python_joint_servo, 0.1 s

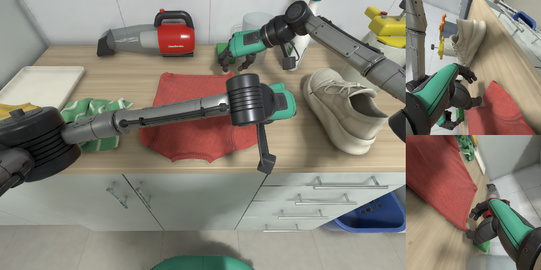R joints 79 28 -68 56 106 -57 -84, 680 -98 932, 41 12 -90, -1 99 12, 31, tips 15 24 124, 24 70 126, 6 70 126, -10 40 66, -21 39 59. L joints 70 14 -78 107 28 -66 6, 462 -154 937, 56 7 -83, -23 97 -7, 43, tips 15 -18 124, 24 -76 126, 7 -76 126, -10 -41 66, -21 -39 59. Torso joints 250. Base. Head 0 46. Camera 130 0 1295, 61 0 -80, 0 -100 0
right.servo_j([1.381, 0.493, -1.179, 0.981, 1.849, -0.988, -1.459])
right.gripper.move(0.031)
right.move_thumb(0.015, 0.024, 0.124)
right.move_index(0.024, 0.070, 0.126)
right.move_middle(0.006, 0.070, 0.126)
right.move_ring(-0.010, 0.040, 0.066)
right.move_little(-0.021, 0.039, 0.059)
left.servo_j([1.223, 0.236, -1.366, 1.870, 0.489, -1.148, 0.098])
left.gripper.move(0.043)
left.move_thumb(0.015, -0.018, 0.124)
left.move_index(0.024, -0.076, 0.126)
left.move_middle(0.007, -0.076, 0.126)
left.move_ring(-0.010, -0.041, 0.066)
left.move_little(-0.021, -0.039, 0.059)
torso.move(0.250)
base.move(0.000, 0.000, 0.000)
head.move(0.001, 0.801)

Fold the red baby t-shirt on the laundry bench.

right.servo_j([1.375, 0.493, -1.181, 0.982, 1.844, -0.984, -1.460])
right.move_index(0.024, 0.069, 0.125)
right.move_little(-0.021, 0.039, 0.060)
left.servo_j([1.217, 0.237, -1.370, 1.866, 0.481, -1.141, 0.098])
left.gripper.move(0.044)
left.move_thumb(0.015, -0.018, 0.125)
left.move_middle(0.007, -0.076, 0.125)
